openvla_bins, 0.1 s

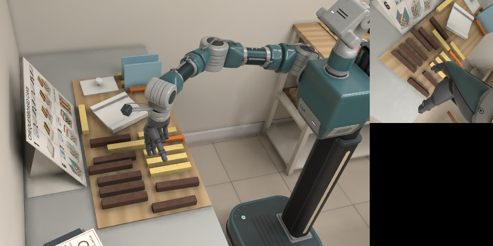R -84 97 1245, 19 96 19, -40 -10 91, 96, tips 15 -12 123, 24 105 124, 6 106 125, -10 40 66, -22 39 60. Base. Camera 1128, 10 -72 -68

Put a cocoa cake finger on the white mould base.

120 122 129 138 126 140 255 128 128 128 128 128 128 128 128 128 128 128 128 128 128 128 128 128 128
